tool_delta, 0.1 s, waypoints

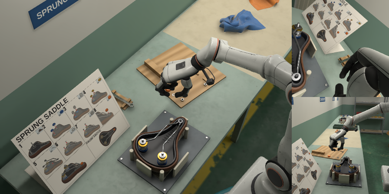R 104 1146 943, -6 100 -2, -100 -6 8, 6, tips 24 46 154, 25 87 156, 9 61 105, -14 57 94, -31 56 85. Base. Camera 1256, 0 77 63, 100 1 0

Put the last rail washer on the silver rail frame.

R429492520500499497499t500500500i501499500m500500500r500500500l500500500 B500500500
